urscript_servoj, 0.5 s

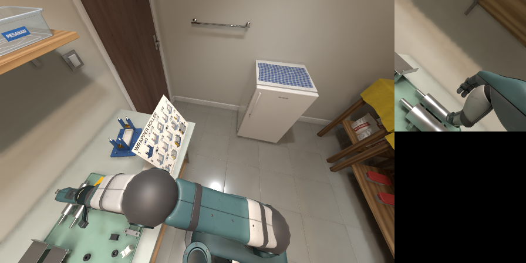R joints -93 50 88 -23 1, 4 744 163, -3 46 -89, -4 88 46, 50, tips 15 14 125, 21 79 126, 4 79 125. Torso joints 660. Base. Camera 12 189 803, 59 13 -80, 21 -98 0
servoj([-1.6248, 0.8718, 1.5364, -0.3960, 0.0124])
rq_move(123)
set_thumb([0.015, 0.014, 0.125])
set_index([0.021, 0.079, 0.126])
set_middle([0.004, 0.079, 0.125])
set_torso([0.660])
set_base([0.000, 0.000, 0.0000])

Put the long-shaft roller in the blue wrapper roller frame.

servoj([-1.6175, 1.1285, 1.3017, -0.4176, 0.0206])
set_thumb([0.015, 0.014, 0.124])
set_base([0.000, 0.000, 0.0006])
